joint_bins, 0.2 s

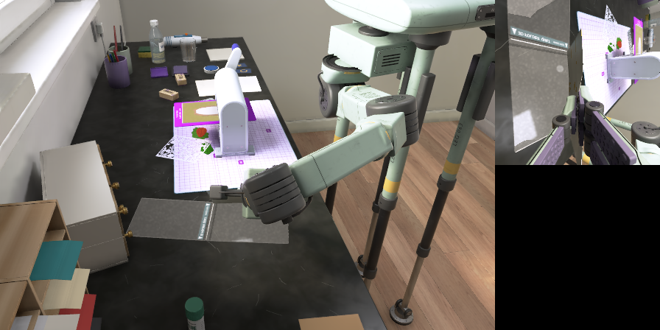R joints -76 108 99 59 22 115 27, 630 285 1003, -16 -77 -62, -28 -57 78, 0. Torso joints 605. Camera 877 874 1507, -32 -77 -56, -92 38 0

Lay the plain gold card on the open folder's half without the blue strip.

129 125 129 127 131 127 130 1 128
